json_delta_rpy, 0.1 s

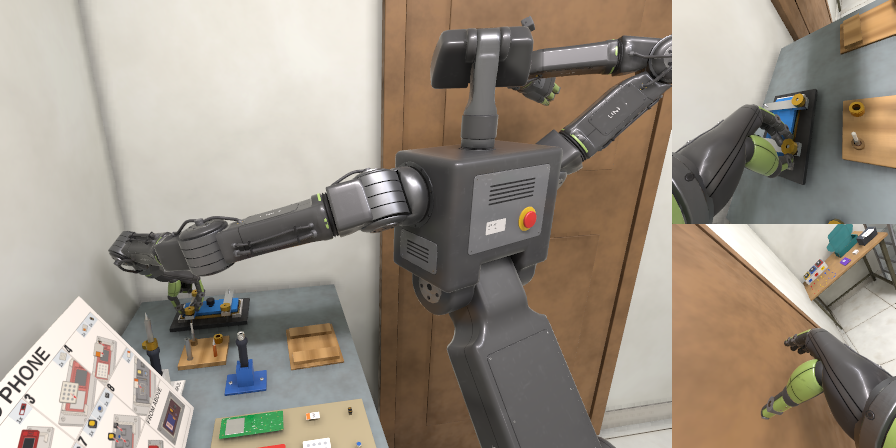R 217 -382 586, 82 -55 -15, -57 -80 -20, 96, tips 15 -12 123, 21 106 124, 4 106 125, -13 107 122, -28 104 102. L 453 522 59, 1 -1 -100, -28 96 -2, 17, tips 11 -30 124, 24 -63 125, 6 -60 124, -10 -43 56, -22 -42 51. Base. Camera -529 609 578, 84 -45 -32, -48 -88 -2

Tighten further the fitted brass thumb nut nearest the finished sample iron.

{"left": {"grip": 0.02, "thumb": {"thumb_x": -0.2, "thumb_y": 5.3, "thumb_z": 1.9}, "index": {"index_x": -0.1, "index_y": -3.6, "index_z": 1.1}}}
